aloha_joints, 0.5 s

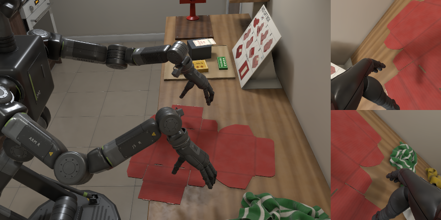R joints 63 31 -38 70 33 -90 27, 623 -321 938, -19 -6 -98, 96 -22 -17, 96, tips 16 -12 122, 21 106 124, 4 107 125, -12 107 122, -28 103 103. L joints 72 9 -47 53 38 -81 15, 663 106 946, -15 10 -98, -96 22 17, 96, tips 15 12 123, 21 -106 124, 4 -106 125, -13 -107 122, -28 -104 102. Torso joints 301. Base. Camera 581 -1081 1746, -3 81 -58, 100 0 -5
[1.261, 0.157, -0.815, 0.932, 0.663, -1.421, 0.262, 1.00, 0.015, 0.012, 0.123, 0.021, -0.106, 0.124, 0.004, -0.106, 0.125, -0.013, -0.107, 0.122, -0.028, -0.104, 0.102, 1.093, 0.542, -0.656, 1.219, 0.580, -1.566, 0.463, 1.00, 0.016, -0.012, 0.122, 0.021, 0.106, 0.124, 0.004, 0.107, 0.125, -0.012, 0.107, 0.122, -0.028, 0.103, 0.103, 0.301, 0.000, 0.000, 0.000]

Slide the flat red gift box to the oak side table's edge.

[1.180, 0.161, -0.826, 0.918, 0.633, -1.333, 0.261, 1.00, 0.015, 0.012, 0.124, 0.021, -0.106, 0.124, 0.004, -0.106, 0.125, -0.013, -0.107, 0.122, -0.028, -0.104, 0.102, 0.906, 0.616, -0.641, 1.469, 0.565, -1.584, 0.584, 1.00, 0.016, -0.013, 0.122, 0.021, 0.106, 0.124, 0.004, 0.107, 0.125, -0.012, 0.107, 0.122, -0.028, 0.104, 0.103, 0.301, 0.000, 0.000, 0.000]
